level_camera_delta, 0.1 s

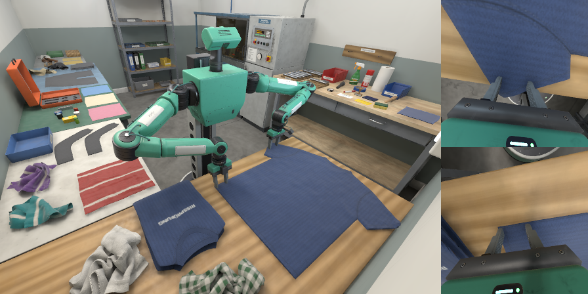R 23 720 708, 9 99 -14, 82 0 57, 48. L 358 721 1052, 0 100 1, -83 0 -56, 55. Base. Camera 1555, 2 58 82, 100 -3 0

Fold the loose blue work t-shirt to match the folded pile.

R500502500500500500502 L500502500500500500500 B500500500
